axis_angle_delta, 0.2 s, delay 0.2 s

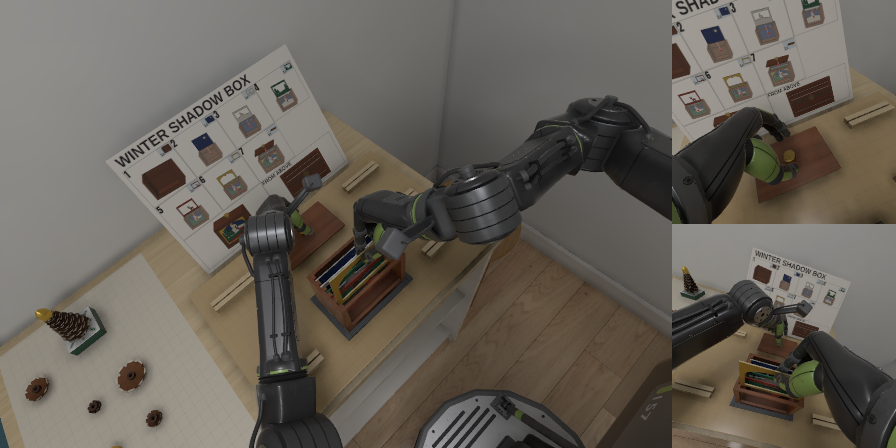R 456 5 207, 10 36 -93, 99 -13 6, 0, tips 16 39 124, 17 51 125, 7 45 62, -10 43 56, -22 42 51. L 660 10 73, -1 -38 -93, -100 0 1, 43, tips 15 -18 125, 24 -75 126, 7 -76 126, -10 -40 66, -22 -39 60. Base. Camera 229 161 728, 48 -26 -84, -66 -74 -15

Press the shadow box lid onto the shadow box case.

right position: 0.0 0.1 -4.5; rotation: -0.01 -0.99 0.11 0.4; thumb: 0.2 1.1 -0.4; index: 0.2 -1.1 -0.5; middle: 0.0 0.0 0.0; ring: 0.0 0.0 0.0; little: 0.1 0.0 0.0
left position: 0.1 0.3 -2.7; rotation: 0.97 0.23 0.05 0.6; gripper: 2.1; thumb: 0.0 -1.1 0.0; index: 0.0 1.3 0.0; middle: 0.0 1.1 0.0; ring: 0.0 0.0 0.0; little: 0.0 0.0 0.0
base: 0.0 0.0 0.0
